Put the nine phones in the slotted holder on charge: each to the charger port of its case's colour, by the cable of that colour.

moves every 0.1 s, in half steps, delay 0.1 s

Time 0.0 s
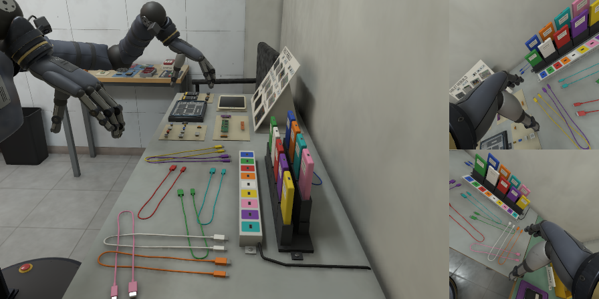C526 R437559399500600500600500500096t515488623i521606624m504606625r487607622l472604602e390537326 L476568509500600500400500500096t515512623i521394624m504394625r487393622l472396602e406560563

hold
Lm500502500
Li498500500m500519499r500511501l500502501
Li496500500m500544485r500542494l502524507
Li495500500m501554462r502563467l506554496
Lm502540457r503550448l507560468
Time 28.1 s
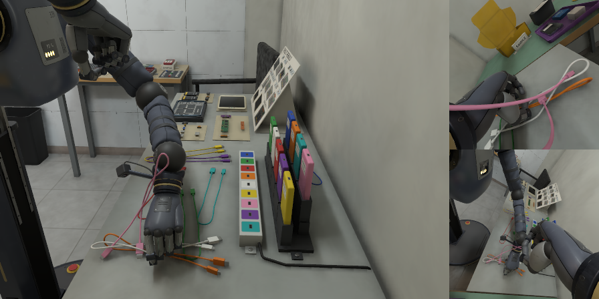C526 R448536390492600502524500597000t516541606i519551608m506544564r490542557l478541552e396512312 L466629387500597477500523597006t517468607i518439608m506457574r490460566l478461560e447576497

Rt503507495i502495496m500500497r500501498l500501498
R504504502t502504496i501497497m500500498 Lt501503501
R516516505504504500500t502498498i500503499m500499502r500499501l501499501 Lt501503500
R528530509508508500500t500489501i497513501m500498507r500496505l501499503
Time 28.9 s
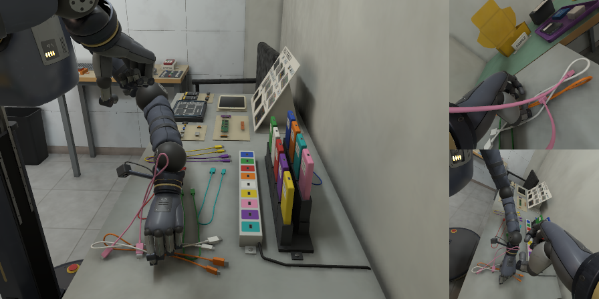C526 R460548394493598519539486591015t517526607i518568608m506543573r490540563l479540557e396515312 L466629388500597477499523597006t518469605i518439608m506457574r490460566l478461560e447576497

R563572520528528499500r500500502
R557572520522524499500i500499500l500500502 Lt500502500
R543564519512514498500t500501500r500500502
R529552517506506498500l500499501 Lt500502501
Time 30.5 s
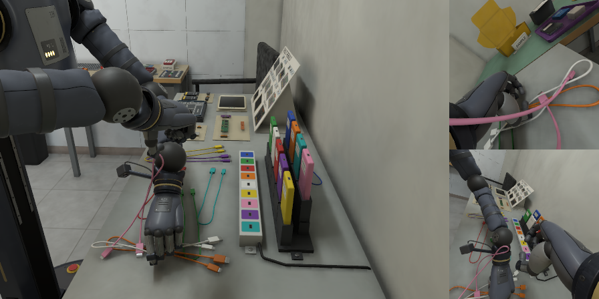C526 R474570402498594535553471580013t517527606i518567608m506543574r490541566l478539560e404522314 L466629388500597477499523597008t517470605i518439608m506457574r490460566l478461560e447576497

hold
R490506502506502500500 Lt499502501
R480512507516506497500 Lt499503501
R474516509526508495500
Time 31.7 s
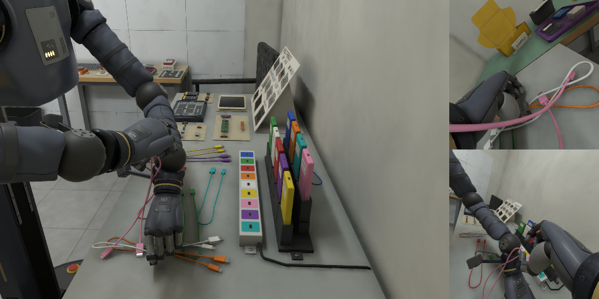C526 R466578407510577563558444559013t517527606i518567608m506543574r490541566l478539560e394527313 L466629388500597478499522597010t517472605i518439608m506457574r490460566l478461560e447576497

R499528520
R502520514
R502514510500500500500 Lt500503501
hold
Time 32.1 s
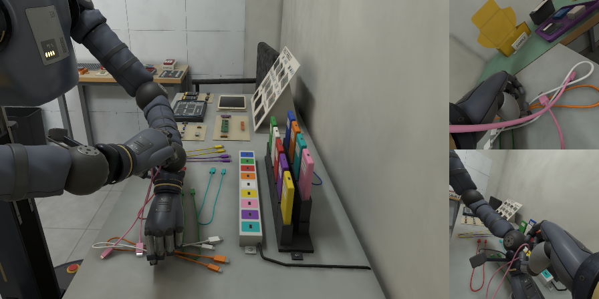C526 R466583411511576564558443558013t517527606i518567608m506543574r490541566l478539560e395534314 L467629388500597478499522597010t517473605i518439608m506457574r490460566l478461560e447576497

R500502502 Lt500503501
hold
hold
hold
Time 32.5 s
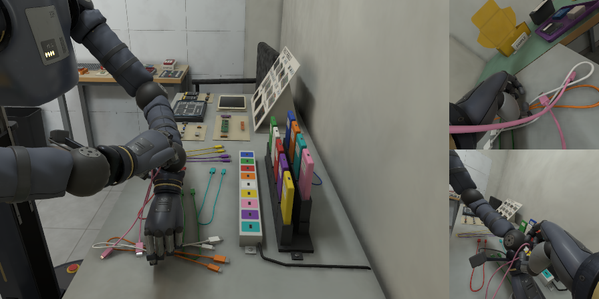C526 R466583411511576564558443558013t517527606i518567608m506543574r490541566l478539560e395534315 L466629388500597478499522597011t517474605i518439608m506457574r490460566l478461560e447576497

hold
Lt501503501
hold
hold
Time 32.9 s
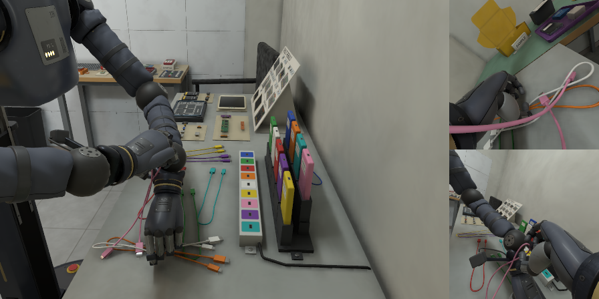C526 R466583411511576564558443558013t517527606i518567608m506543574r490541566l478539560e395534315 L466629388500597478500522597012t517474605i518439608m506457574r490460566l478461560e447576497

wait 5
Lt501502501
hold
hold
Ri500499500
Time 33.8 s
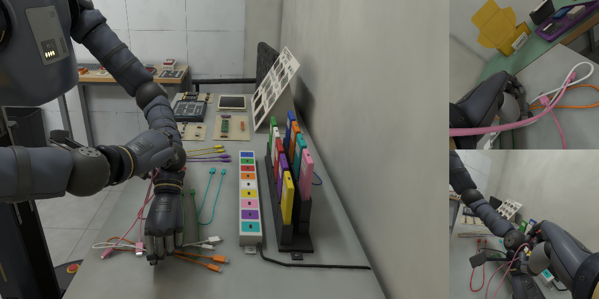C526 R466583411511576564558443558013t517527606i518566608m506543574r490541566l478539560e395534315 L467629388500597478500522597012t518474605i518439608m506457574r490460566l478461560e447576497

Rt500504500i500495500
hold
Rt501504500i501495500
Rt501503500i501495500
Ri500495500
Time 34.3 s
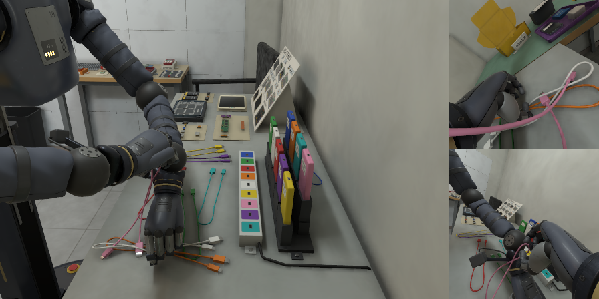C526 R466583411511576564558443558005t518532606i518560608m506543574r490541566l478539560e395534315 L467629388500597478500522597012t518474605i518439608m506457574r490460566l478461560e447576497

Rt500502500i500495500
Rt500503500i501495500
Rt500503500i501495500
Rt500504500i501495500
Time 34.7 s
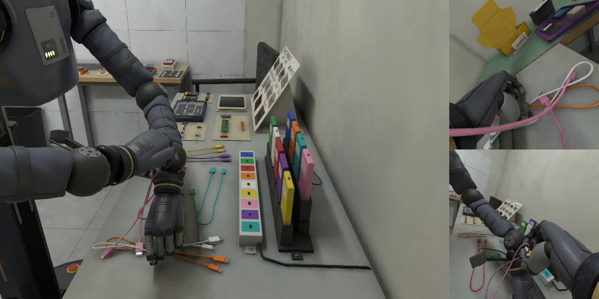C526 R466583411511576564558443558000t518535607i519554608m506543574r490541566l478539560e395534315 L466629388500597478500522597012t518474605i518439608m506457574r490460566l478461560e447576497

Ri501495499
Rt500503500i501495499
Rt500504500
Rt500505500i500498499
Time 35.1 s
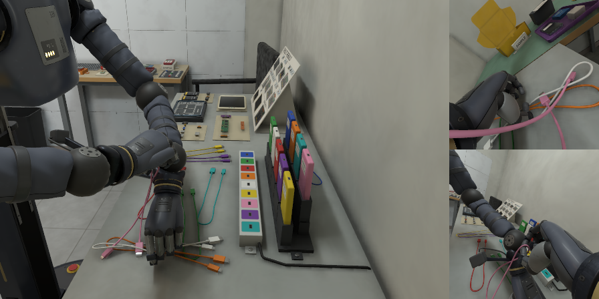C526 R466583411511576564558443558000t518538607i520549608m506543574r490541566l478539560e395534315 L466629388500597478500522597012t518474605i518439608m506457574r490460566l478461560e447576497

Rt500505499 Lt501502501
Rt500506499
Rt500506499
R498498500t500506499i500497498
R496494500t501507498e492502500
R492486498t501505496i500495496l501500499e486494496
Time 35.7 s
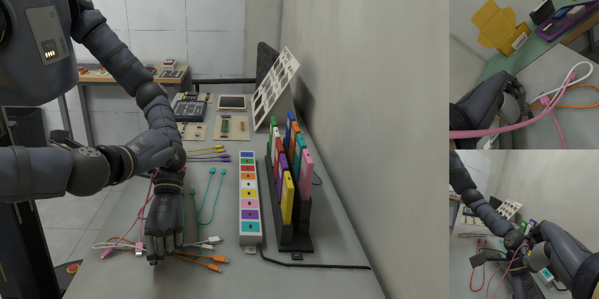C526 R466583411511576564558443558000t517541608i519551609m506543574r490541566l478539560e394534315 L467629388500597478500522597012t518474605i518439608m506457574r490460566l478461560e447576497

R486482498t502510493i502490493m500500497r500500497l501500498e486488496
R482472499496496498500t503515489i503485489l501500497
R478462499488490498500m500500497r500500497
R478452497476482497500t503515490m500500497r500500497l501500497
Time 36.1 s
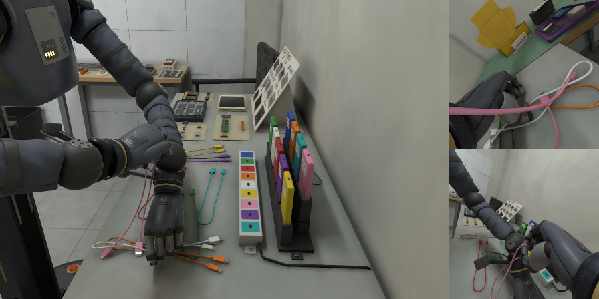C526 R463578410510577563557444560000t517542607i519551608m507544571r490540563l479539557e392528313 L466629388500597478500522597012t518474605i518439608m506457574r490460566l478461560e447576497

R478448493466474497500i503486490m500500497
R484448489460470495500m500500497r500500497l500500498
R490452486456468495500m500500497r500500497l500500498
R492454486456468495500m500500497l500500498
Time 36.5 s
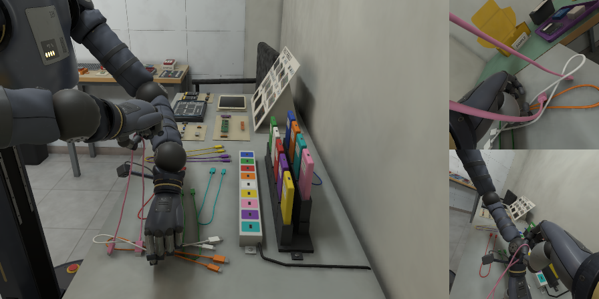C526 R458568408503591542541461582000t517542607i519551608m507544568r491540560l479539555e395521312 L466629388500597478500522597012t518474605i518439608m506457574r490460566l478461560e447576497

R488454486456470497500m500500497r499501497l500501498
R484456487460472497500m500500497
R484462489468478497500m500501498l500501499
R484470493476484499500m500501498r500501499l500501499
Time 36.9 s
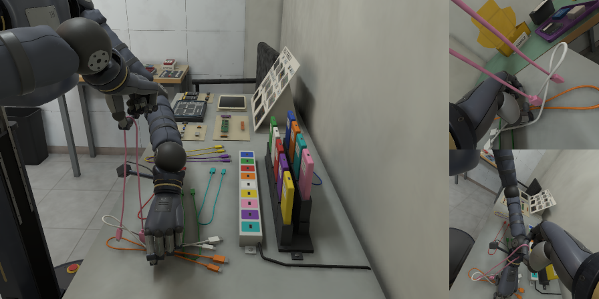C526 R456559404500599513521487597000t517542607i519551608m507544564r490541557l479540552e404526314 L466629388500597478500522597012t518475605i518439608m506457574r490460566l478461560e447576497

R484476495484488499500
R486482496488490500500r500502499l500501499
R490486496492494500500
R496490498496496500500
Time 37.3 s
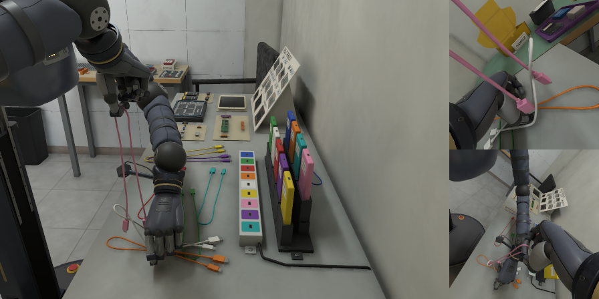C526 R452554402500600501513499599000t517542607i519551608m507545563r490543556l478541551e408527315 L466629388500597478500522597012t518475605i518439608m506457574r490460566l478461560e447576497

R498496498
hold
Lt500502501
hold
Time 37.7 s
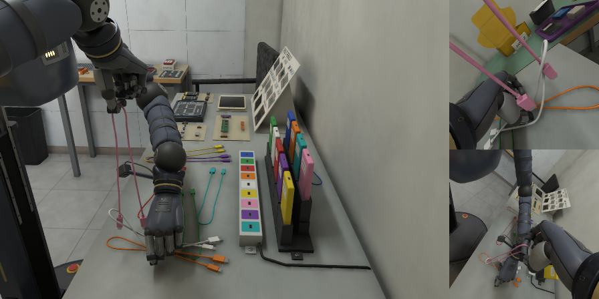C526 R452553402500600500512500599000t517542607i519551608m507545563r490543556l478541551e408526315 L466629388500597478500522597012t518475605i518439608m506457574r490460566l478461560e447576497

hold
hold
hold
hold
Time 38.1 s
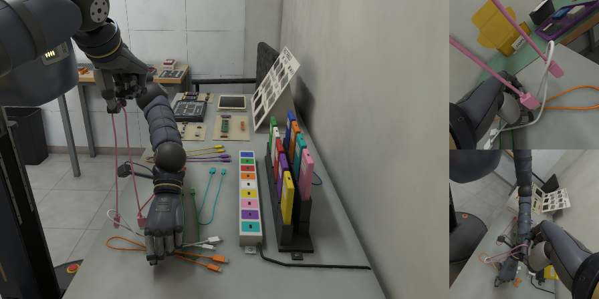C526 R452553402500600500512500599000t517542607i519551608m507545563r490543556l478541551e408526315 L466629388500597478499522597012t518475605i518439608m506457574r490460566l478461560e447576497

hold
hold
hold
hold
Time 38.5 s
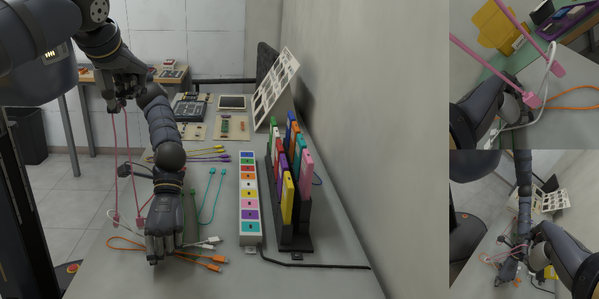C526 R452553402500600500512500599000t517542607i519551608m507545563r490543556l478541551e408526315 L466629388500597478499522597012t518475605i518439608m506457574r490460566l478461560e447576497

hold
hold
hold
hold
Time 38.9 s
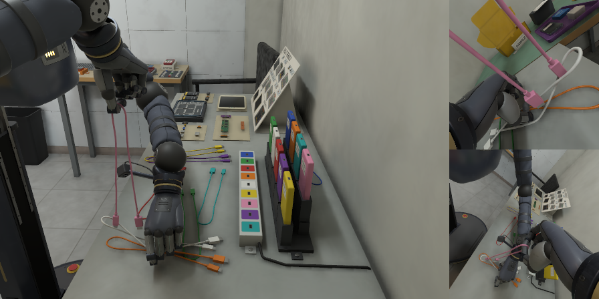C526 R452553402500600500512500599000t517542607i519551608m507545563r490543556l478541551e408526315 L466629388500597478499522597012t518475605i518439608m506457574r490460566l478461560e447576497

hold
L500504500
R500498500 Le508494502
R500490500 L500506502
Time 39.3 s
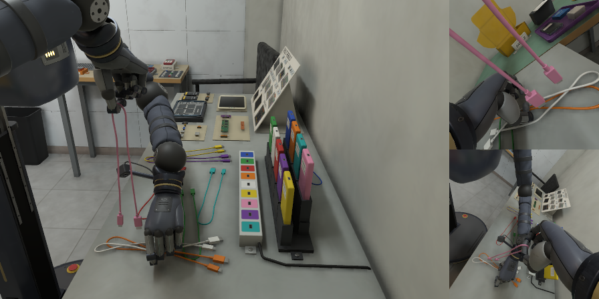C526 R452553402500600500512500599000t517542607i519551608m507545563r490543556l478541551e408526315 L466629387500597478499522597012t518475605i518439608m506457574r490460566l478461560e448575497

R500482500 Le512490502
R498472500
R498464500
R498458502
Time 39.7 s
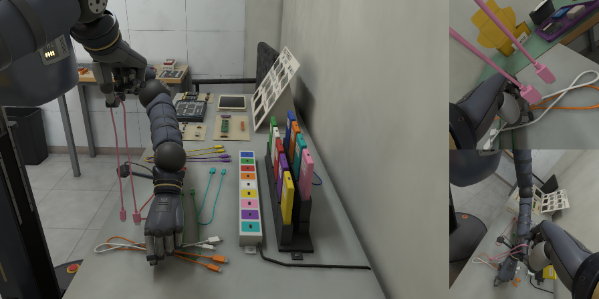C526 R452549402500600500512500599000t517542607i519551608m507545563r490543556l478541551e410526315 L466630388500597478500522597012t518474605i518439608m506457574r490460566l478461560e449574497

R496456502
R496458500
R498460500
R498466500 L500506500
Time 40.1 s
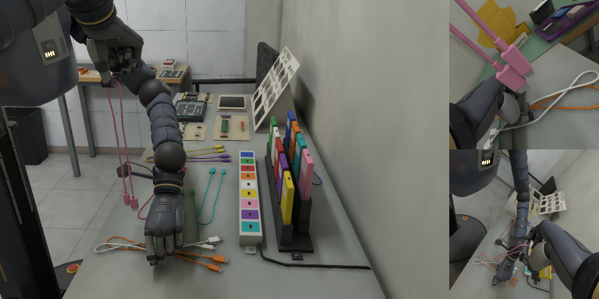C526 R451540402500600500512500599000t517542607i519551608m507545563r490543556l478541551e414525316 L466630388500597478499522597012t518474605i518439608m506457574r490460566l478461560e449574497

R498472500
R500480500
R500488500
R500494500
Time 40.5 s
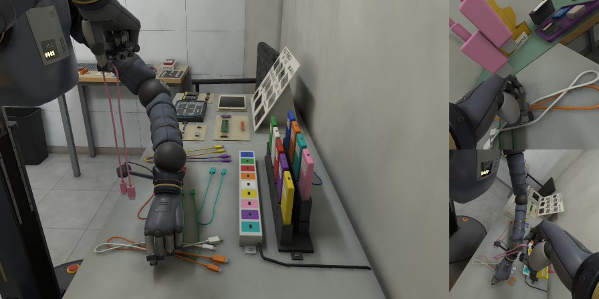C526 R451534402500600500512500599000t517542607i519551608m507545563r490543556l478541551e417524317 L466630388500597478499522597012t518474605i518439608m506457574r490460566l478461560e449574497

hold
hold
Lt500502501
hold
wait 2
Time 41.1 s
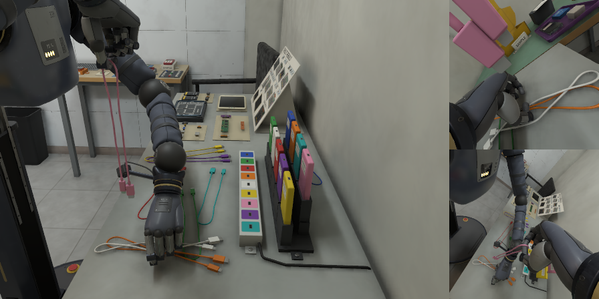C526 R450534402500600500512500599000t517542607i519551608m507545563r490543556l478541551e417524317 L466630388500597478499522597012t518474605i518439608m506457574r490460566l478461560e449574497

hold
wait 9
L500498500t499507501i499495500
L500490502
L502476502i499496500
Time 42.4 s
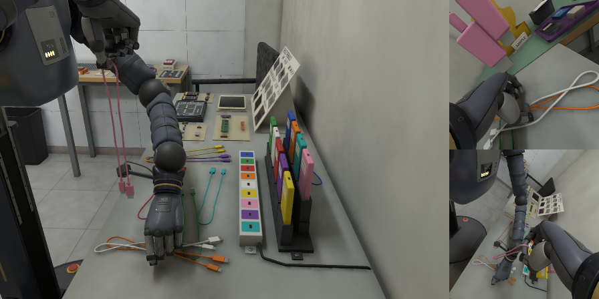C526 R451534402500600500512500599000t517542607i519551608m507545563r490543556l478541551e417524317 L466629388500598478499522598018t517479605i518435608m506457574r490460566l478461560e449574498

L506462502t500499500
L511448516t501493500
R500500500 L515438534t500493500
L518432559t500495500
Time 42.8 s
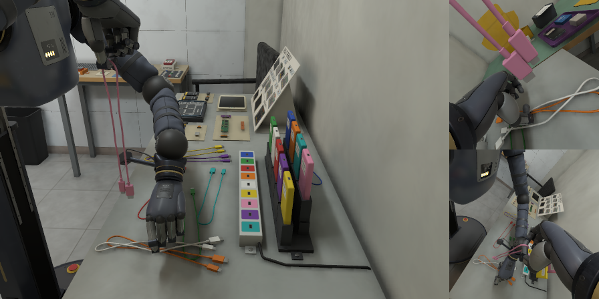C526 R451534402500600501512499599000t517542607i519551608m507545563r490543556l478541551e417524317 L469619391500597477499523597015t517475606i517434608m506457574r490460566l478461560e453571503

L517432583t500498501
L515440606502492502500
L512450616504484502500
L508456620504478504500e486478613
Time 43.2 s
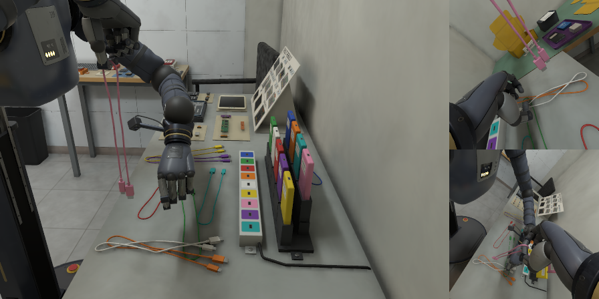C526 R451534402500600501512499599000t517542607i519551608m507545563r490543556l478541551e417524317 L472606412501598478494522597013t517473607i517434608m506457574r490460566l478461560e454567523

L506456622506474504500
L508456622506470504500
L508460620508468506500
L510462620508466506500
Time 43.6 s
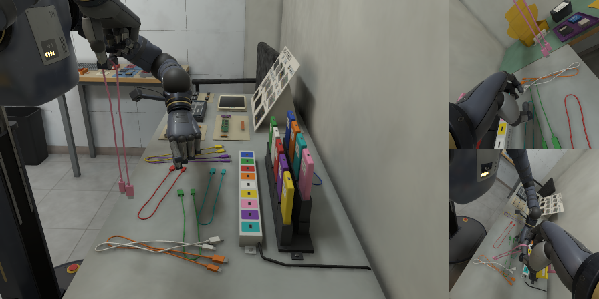C526 R451534402500600501512499599000t517542607i519551608m507545563r490543556l478541551e417524317 L474597438503598483473517595013t517473607i517434608m506457574r490460566l478461560e448562546

L510464620508464506500
L512470622508464506500
L516478624508464504500
L520486623508464504500
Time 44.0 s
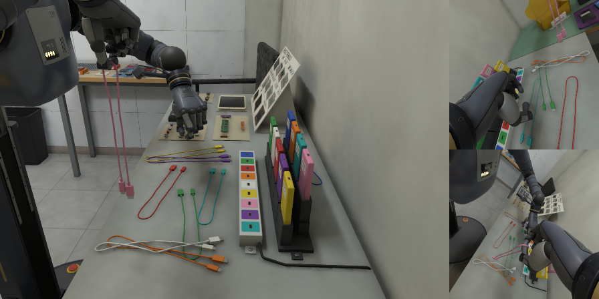C526 R451534402500600501512499599000t517542607i519551608m507545563r490543556l478541551e417524317 L477590467503599490445511583013t517473607i517434608m506457574r490460566l478461560e437553565

L522492623508464506500
L524494623508464506500
L524496623508466504500
L524496625508468504500
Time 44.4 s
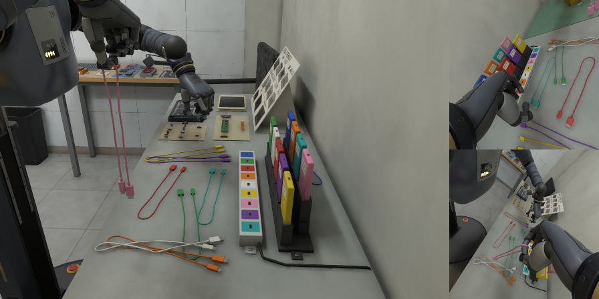C526 R451534402500600501512500599000t517542607i519551608m507545563r490543556l478541551e417524317 L481588490502600495428505569013t517473607i517434608m506457574r490460566l478461560e423541579

L524496623506472504500
L522496611504478502500
L519496593504484502500
L514498568504488502500
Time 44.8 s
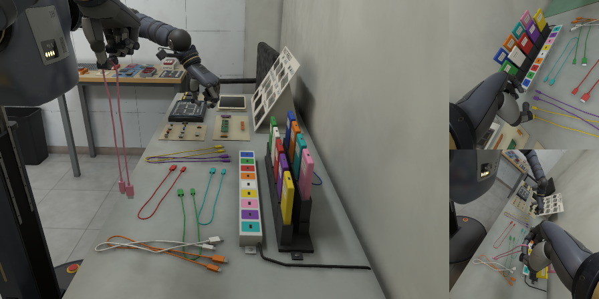C526 R451534402500600500512500599000t517542607i519551608m507545563r490543556l478541551e417524317 L486588514501600499417501556013t517473607i517434608m506457574r490460566l478461560e411528586

L509498544
L505500524
L502500508500498500500
L500500500
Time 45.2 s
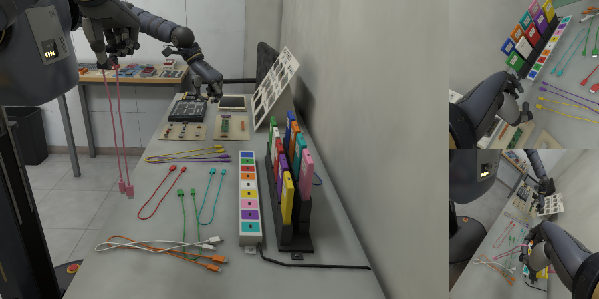C526 R451534402500600500512500599000t517542607i519551608m507545563r490543556l478541551e417524317 L487587520500600499415501553013t517473607i517434608m506457574r490460566l478461560e409525587

hold
hold
R504504504500498500500
R510508510500496500500
R519514515500492500500
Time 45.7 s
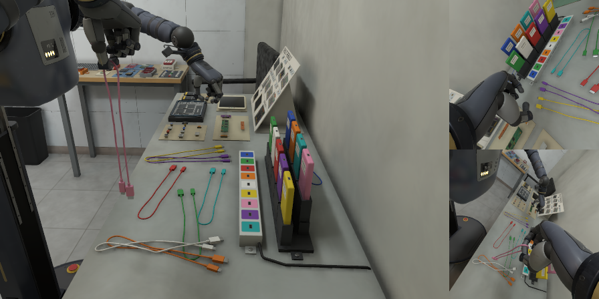C526 R452535403500600500511500599000t517542607i519551608m507545563r490543556l478541551e418525318 L487587520500600499415500553013t517473607i517434608m506457574r490460566l478461560e409525587

R523518521500488500500
R527522525498482500500
R531524527498478498500
R533526529500474500500
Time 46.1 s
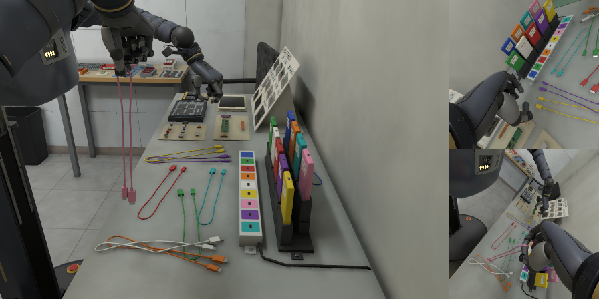C526 R457539408500600500498500600000t517542607i519551608m507545563r490543556l478541551e428530323 L487587520500600499415500553013t517473607i517434608m506457574r490460566l478461560e409525587

R533528529500472500500
R533528531500470500500
R533530531500472498500
R533536529500472498500
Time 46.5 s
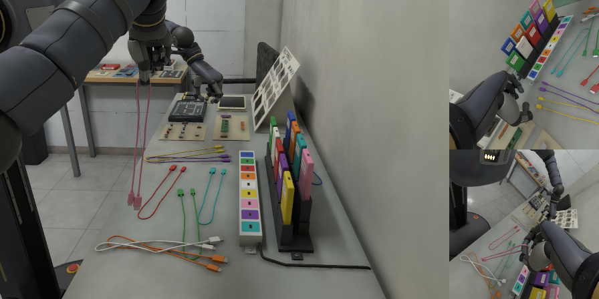C526 R465545414500600500477500597000t517542607i519551608m507545563r490543556l478541551e439535332 L487587520500600499415500553013t517473607i517434608m506457574r490460566l478461560e409525587

R529540525500474500500
R521542517500478500500
R514544512500484500500
R506540506
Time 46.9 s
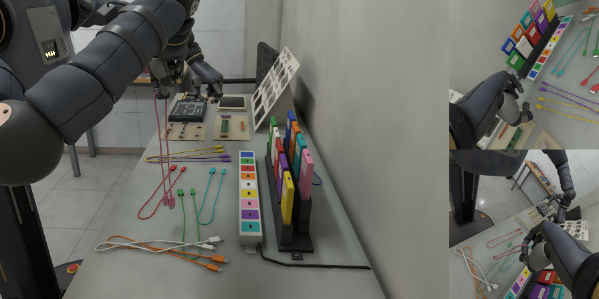C526 R470555418500600500462500592000t517542607i519551608m507545563r490543556l478541551e444540338 L487587520500600499415500553013t517473607i517434608m506457574r490460566l478461560e409525587

R502532502
R500526500
R500522500
R498520502
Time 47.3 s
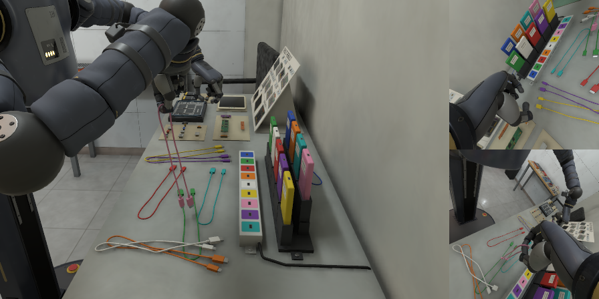C526 R470561419500600500461500592000t517542607i519551608m507545563r490543556l478541551e442543338 L487587520500600499415500553013t517473607i517434608m506457574r490460566l478461560e409525587

R496520502
R492518504
R488514508
R482508507
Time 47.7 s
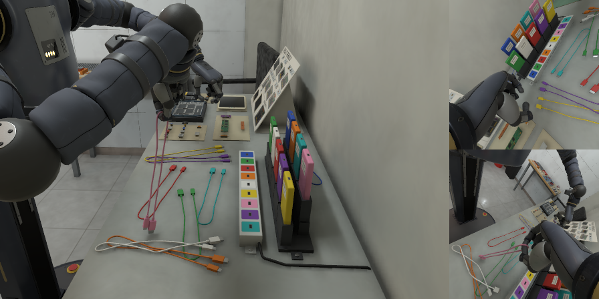C526 R468565420500600500461500592000t517542607i519551608m507545563r490543556l478541551e441545338 L487587520500600499415500553013t517473607i517434608m506457574r490460566l478461560e409525587

R478502505
R476500501
R476500501
R480502503
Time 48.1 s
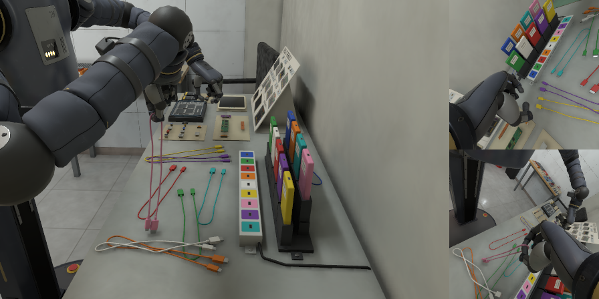C526 R464565420500600499461501592000t517542607i519551608m507545563r490543556l478541551e439545337 L487587520500600499415500553013t517473607i517434608m506457574r490460566l478461560e409525587

R486504504
R492508506
R494514510
R494520514
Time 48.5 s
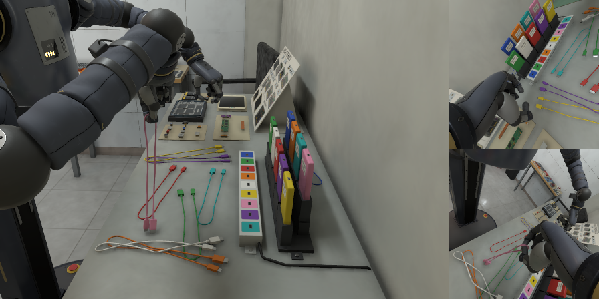C526 R461567422500600500461500592000t517542607i519551608m507545563r490543556l478541551e438547337 L487587520500600499415500553013t517473607i517434608m506457574r490460566l478461560e409525587

R493524520
R489526530
R485530541
R480540555
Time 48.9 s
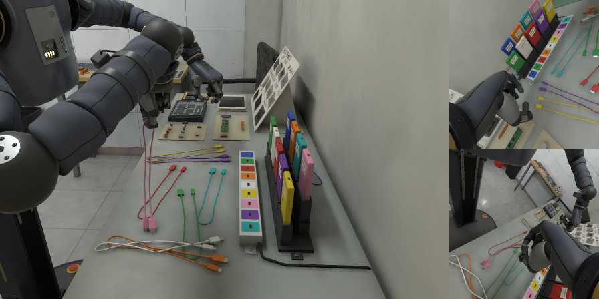C526 R459572428500600499461501592000t517542607i519551608m507545563r490543556l478541551e440550340 L487587520500600499415500553013t517473607i517434608m506457574r490460566l478461560e409525587

R476552567
R472562575
R473568577
R473572577
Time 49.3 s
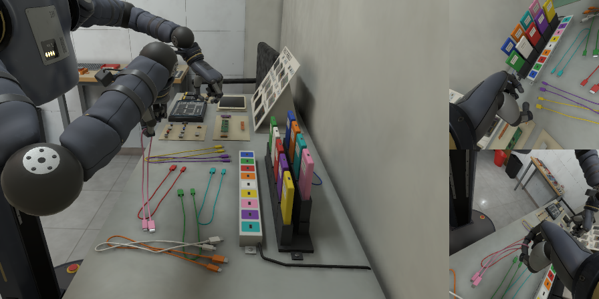C526 R454585443500600499461501592000t517542607i519551608m507545563r490543556l478541551e443559351 L487587520500600499415500553013t517473607i517434608m506457574r490460566l478461560e409525587

R472576575
R474578571
R474582567
R476586563
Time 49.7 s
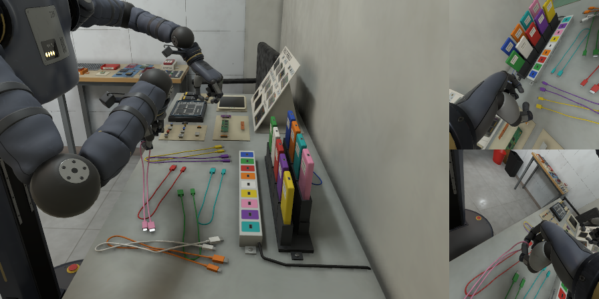C526 R448602459500600499461501592000t517542607i519551608m507545563r490543556l478541551e442569363 L487587520500600499415500553013t517473607i517434608m506457574r490460566l478461560e409525587

R478590561
R480590559
R480588557
R482572551
